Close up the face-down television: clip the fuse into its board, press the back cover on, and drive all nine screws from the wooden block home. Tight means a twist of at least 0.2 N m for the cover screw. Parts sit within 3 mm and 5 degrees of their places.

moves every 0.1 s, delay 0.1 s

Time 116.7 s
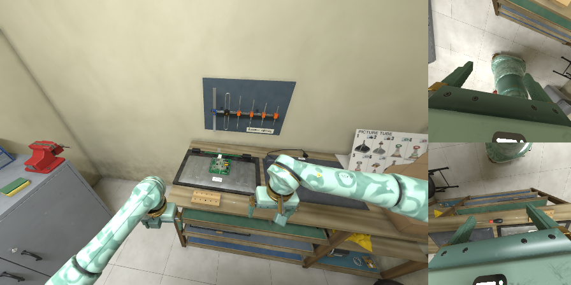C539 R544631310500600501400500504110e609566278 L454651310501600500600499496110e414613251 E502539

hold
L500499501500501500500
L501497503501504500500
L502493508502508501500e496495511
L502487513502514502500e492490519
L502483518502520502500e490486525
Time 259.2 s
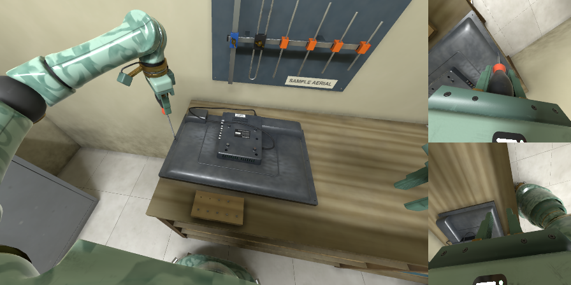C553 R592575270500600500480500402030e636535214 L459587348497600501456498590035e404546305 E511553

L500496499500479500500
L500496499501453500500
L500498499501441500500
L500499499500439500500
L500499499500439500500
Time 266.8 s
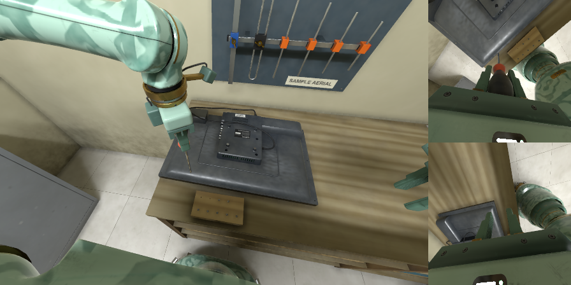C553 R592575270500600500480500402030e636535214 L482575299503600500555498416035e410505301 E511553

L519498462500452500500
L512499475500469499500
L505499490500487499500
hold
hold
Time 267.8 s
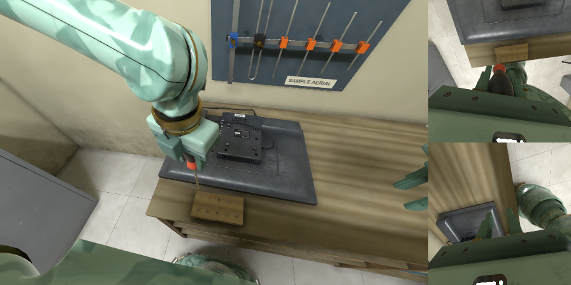C553 R592576270500600500480500402030e636535214 L487574288503600502586498450035e419495299 E511553

B491511457
R499499499 B489515444
B487517434
B486519428
B485519425
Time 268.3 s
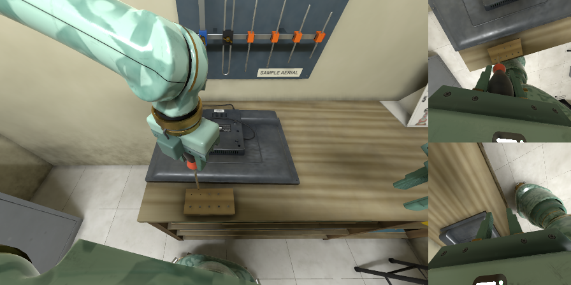C553 R591575271500600500480500402030e635535214 L487574288503600502586498450035e419495299 E511553

B485519424
B486518428
B487517436
B489514447
B492510459
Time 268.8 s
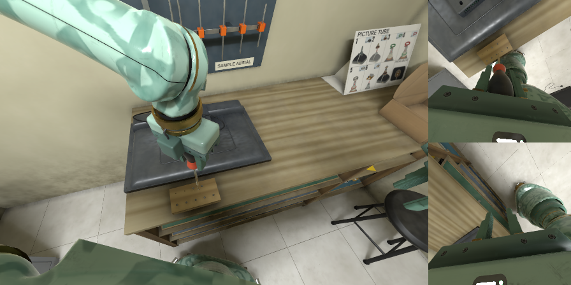C553 R592575271500600500480500402030e636535214 L487574288503600502586498450035e419495299 E511553

B495506473
B497503488
hold
hold
hold
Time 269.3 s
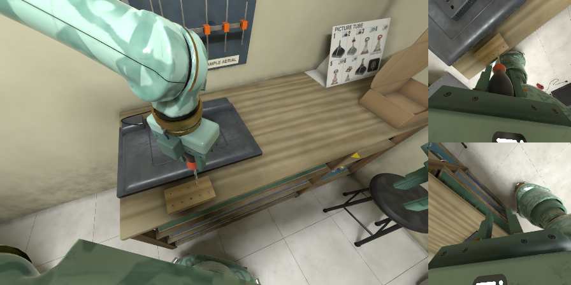C553 R592575271500600500480500402030e636535214 L488574288503600502586498450035e419495299 E511553

hold
hold
hold
L500512499
L500523498
L500524498
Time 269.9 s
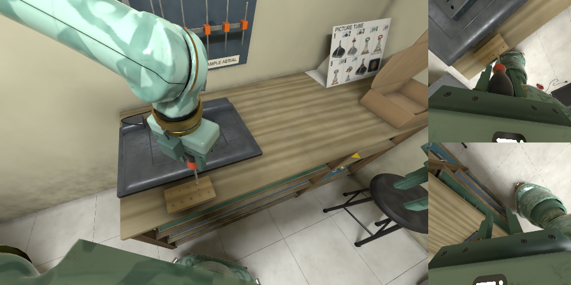C553 R591575271500600500480500402030e636535214 L488578288503600502586498450035e420497301 E511553

L499518499
L499512499
L500508500
L500505500
L500504500
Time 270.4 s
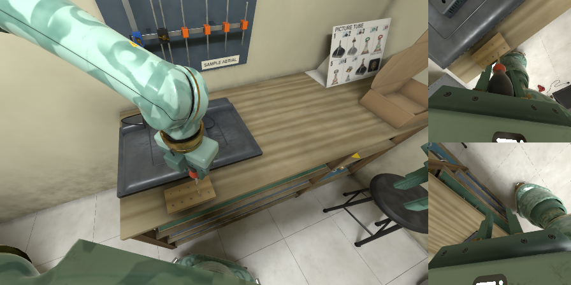C553 R591575271500600500480500402030e636535214 L488586288503600502586498450035e422501303 E511553

hold
L500500499
L500492499
L500482500
L502472505
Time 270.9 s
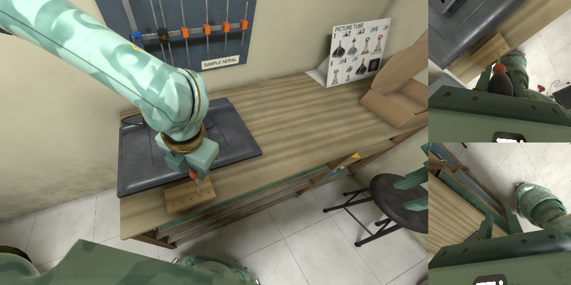C553 R591576270500600500480500402030e635535214 L487584288503600502586498450035e421499302 E511553

L503469510
L503478508
hold
hold
hold
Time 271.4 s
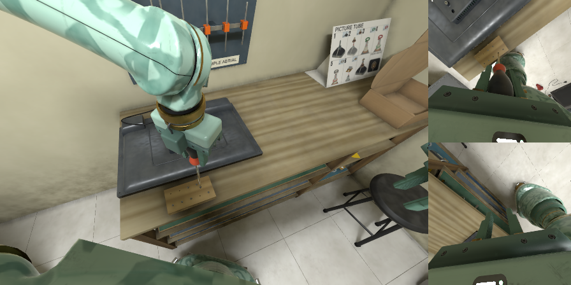C553 R591575271500600500480500402030e636535214 L489574291503600502586498450035e419495299 E511553

hold
hold
L500500500
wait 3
L499484503
L499471510500497500500
L499473528500479500500
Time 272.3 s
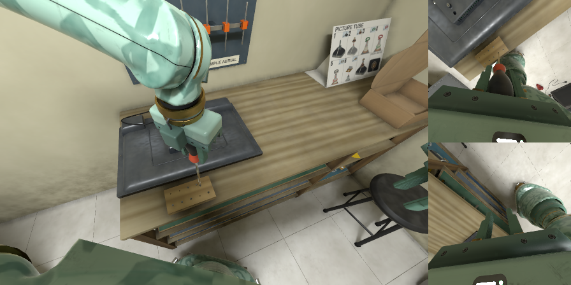C553 R591575271500600500480500402030e636535214 L488569293503600502587498451035e417493297 E511553

L498484546500460500500
L498494558500450500500
L497498561501448500500e510500503
L497499562501447500500e509511511
L497500562501447500500e514514514
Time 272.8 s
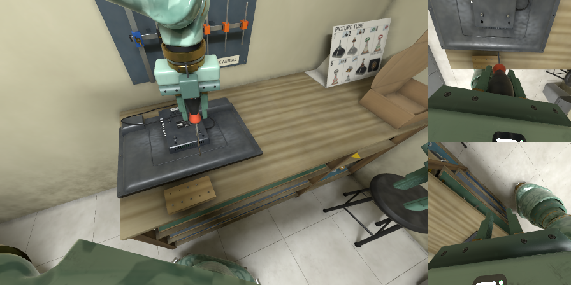C553 R591575270500600500480500402030e635535214 L488565321501600503595498532035e420492297 E511553

L497502561501448500500e517516515
L498505557501447500500e523512513
L498509539501447500500
L499511519501451501500
L500508505501469500500
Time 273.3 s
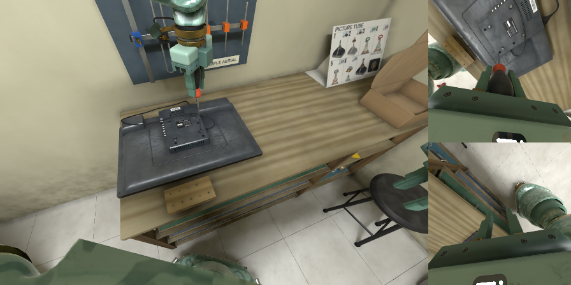C553 R592576271500600500480500402030e636535214 L487568344498600502531499595035e430496302 E511553

L500503501501487500500
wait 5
L500499499
hold
hold
hold
